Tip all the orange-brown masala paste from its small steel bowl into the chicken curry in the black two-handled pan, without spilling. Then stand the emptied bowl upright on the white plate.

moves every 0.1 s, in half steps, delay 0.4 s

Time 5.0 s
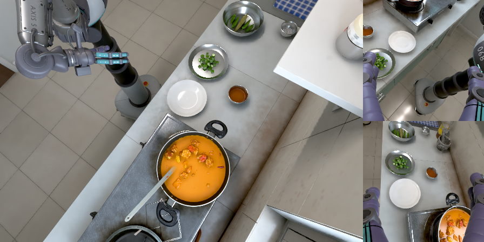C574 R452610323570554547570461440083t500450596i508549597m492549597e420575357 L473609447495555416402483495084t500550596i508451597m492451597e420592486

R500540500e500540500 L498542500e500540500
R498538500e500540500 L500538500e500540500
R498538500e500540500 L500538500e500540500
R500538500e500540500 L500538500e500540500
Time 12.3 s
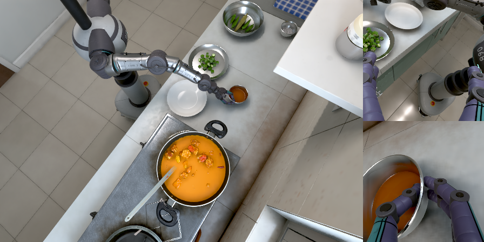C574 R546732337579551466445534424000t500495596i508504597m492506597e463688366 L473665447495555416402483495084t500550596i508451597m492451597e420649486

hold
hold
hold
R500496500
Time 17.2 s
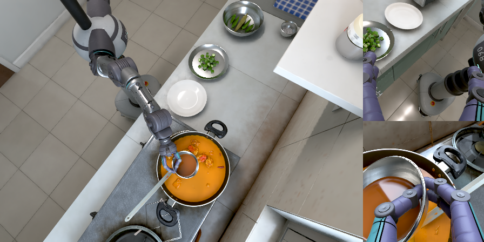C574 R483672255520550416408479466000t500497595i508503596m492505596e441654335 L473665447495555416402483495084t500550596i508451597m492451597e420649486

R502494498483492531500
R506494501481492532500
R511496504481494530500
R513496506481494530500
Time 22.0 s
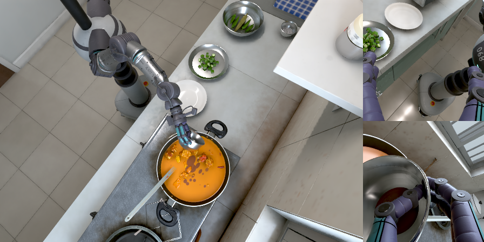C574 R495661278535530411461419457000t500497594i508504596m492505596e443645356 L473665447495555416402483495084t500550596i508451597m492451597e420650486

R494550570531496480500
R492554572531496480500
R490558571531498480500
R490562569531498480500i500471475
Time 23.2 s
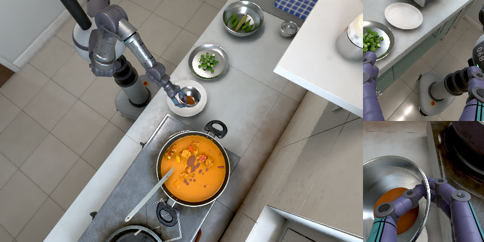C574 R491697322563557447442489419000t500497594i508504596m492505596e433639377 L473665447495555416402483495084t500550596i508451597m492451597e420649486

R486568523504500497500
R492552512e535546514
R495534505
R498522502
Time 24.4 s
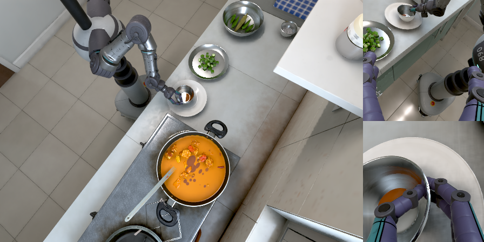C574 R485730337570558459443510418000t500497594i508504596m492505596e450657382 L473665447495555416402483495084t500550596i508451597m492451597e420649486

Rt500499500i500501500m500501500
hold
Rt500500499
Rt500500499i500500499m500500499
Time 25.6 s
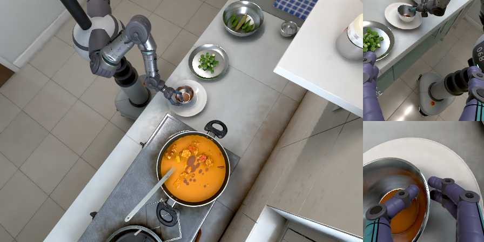C574 R484728337570558459443510418017t500485595i508514596m492514596e449654381 L473665447495555416402483495084t500550596i508451597m492451597e420649486

R529428489t500488500i500512500m500513500e451460488
R535436490t500488500i500512500m500512500
R533450492t500488500i500512500m500512500
R525464494t500488500i500512500m500512500
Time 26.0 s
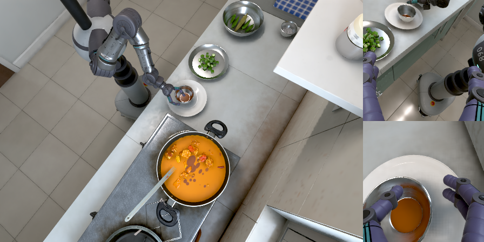C574 R486715336570558459444510418046t500471596i508528597m492528597e438643381 L473665447495555416402483495084t500550596i508451597m492451597e420649486

R514482498i500509500
R504494499
hold
hold
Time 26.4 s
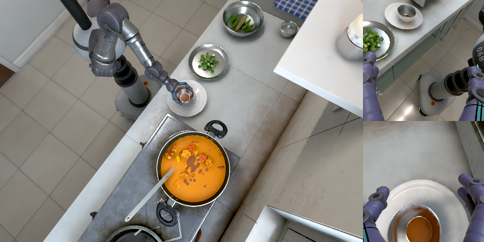C574 R492703334570558459443510418071t500458596i508540597m492540597e433639378 L473665447495555416402483495084t500550596i508451597m492451597e420650486

hold
hold
R500502500
hold
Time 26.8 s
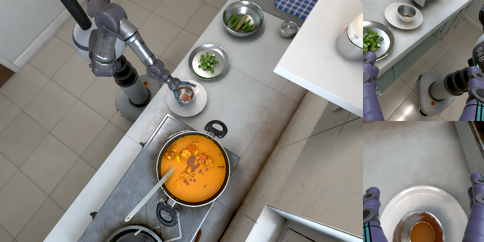C574 R494701334570558459443510418083t500450596i508549597m492549597e432638377 L473665447495555416402483495084t500550596i508451597m492451597e420649486

hold
hold
hold
hold
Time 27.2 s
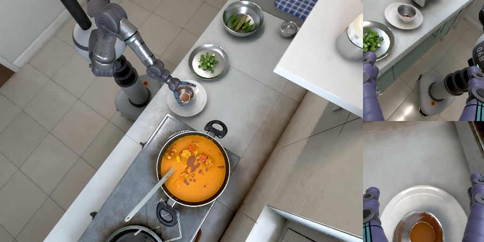C574 R494701334570558459443510418083t500450596i508549597m492549597e432639377 L473665447495555416402483495084t500550596i508451597m492451597e420649486

hold
hold
hold
hold
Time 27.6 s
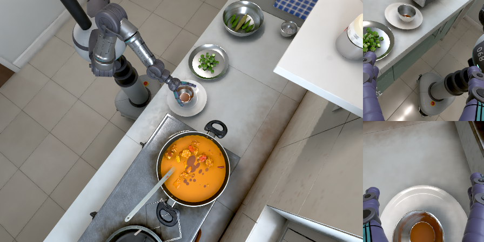C574 R494701334570558459443510418083t500450596i508549597m492549597e432639377 L473665447495555416402483495084t500550596i508451597m492451597e420649486

hold
hold
hold
hold
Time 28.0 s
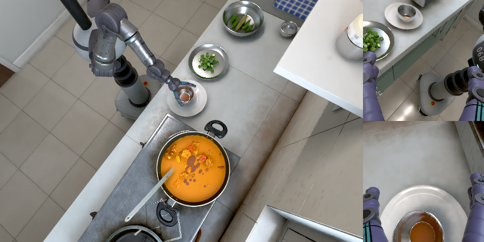C574 R494701334570558459443510418083t500450596i508549597m492549597e432639377 L473665447495555416402483495084t500550596i508451597m492451597e420649486

hold
hold
hold
hold
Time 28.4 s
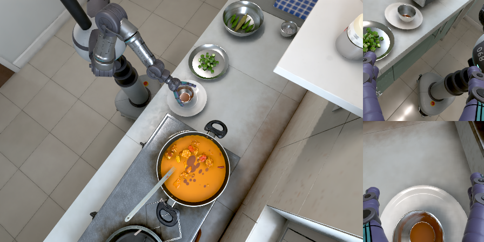C574 R494701334570558459443510418083t500450596i508549597m492549597e432639377 L473665447495555416402483495084t500550596i508451597m492451597e420649486

hold
hold
hold
hold
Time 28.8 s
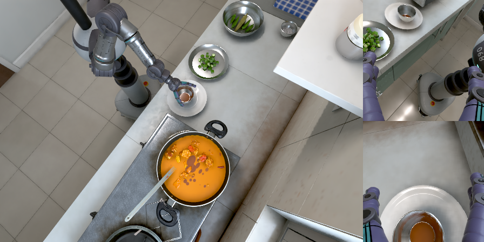C574 R494701334570558459443510418083t500450596i508549597m492549597e432639377 L473665447495555416402483495084t500550596i508451597m492451597e420649486

done
